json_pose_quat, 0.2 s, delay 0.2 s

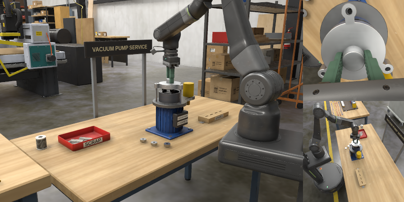R 519 -178 270, 0 0 -100, 71 -71 0, 35. Base. Camera -97 1036 514, 50 -83 -25, -86 -51 0
{"arm": {"position": [0.519, -0.178, 0.270], "rotation": [0.002, -0.923, -0.384, 0.001], "gripper": 0.035}, "base": [0.000, 0.000, 0.000]}

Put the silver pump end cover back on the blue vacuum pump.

{"arm": {"position": [0.519, -0.178, 0.248], "rotation": [0.002, -0.923, -0.384, 0.002], "gripper": 0.054}}
